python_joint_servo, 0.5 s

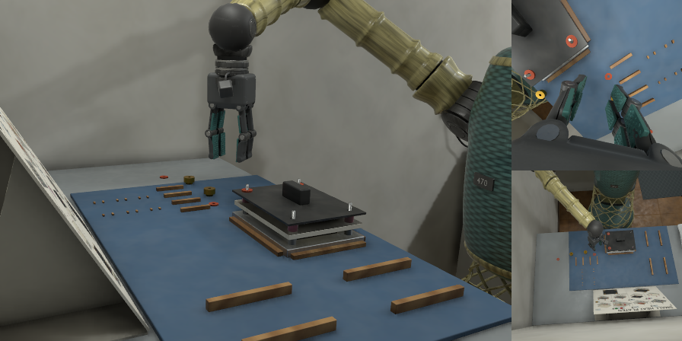R joints 131 27 54 98 -54 -74 3, 740 -74 122, -1 0 -100, 77 -63 -1, 45. Torso joints 421. Base. Camera 990 931 342, -28 -93 -24, -96 28 3
arm.servo_j([2.294, 0.474, 0.938, 1.711, -0.949, -1.290, 0.053])
arm.gripper.move(0.045)
torso.move(0.421)
base.move(0.000, 0.000, 0.000)

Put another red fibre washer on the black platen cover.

arm.servo_j([2.291, 0.461, 0.885, 1.676, -0.942, -1.262, 0.157])
